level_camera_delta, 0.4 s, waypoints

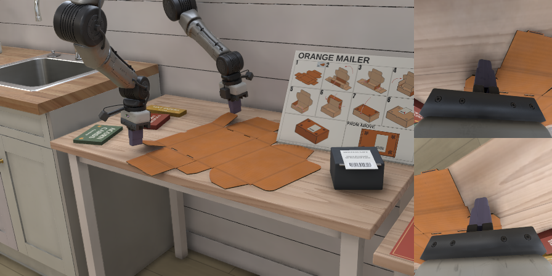R -259 577 1481, -8 100 -6, -62 0 78, 0. L 69 576 1737, 8 100 6, 62 0 -79, 0. Base. Camera 1395, -2 36 93, 100 6 0

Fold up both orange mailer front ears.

R527467520503500496500 L473468479497500503501 B500500500
